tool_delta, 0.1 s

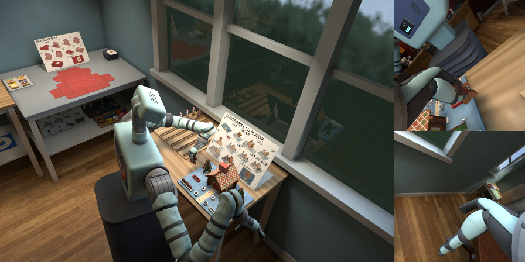R 262 1019 599, 0 100 0, 93 0 -36, 81, tips 13 -10 103, 18 89 104, 3 90 105. L 40 1192 1182, -5 100 -1, 64 4 77, 2, tips 13 -33 105, 18 -48 106, 3 -47 106. Base. Camera 1297, 3 64 77, 100 -5 0

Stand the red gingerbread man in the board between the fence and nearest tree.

R500500500 L460474503500501515498t500489496i500505499m501506497 B500500500
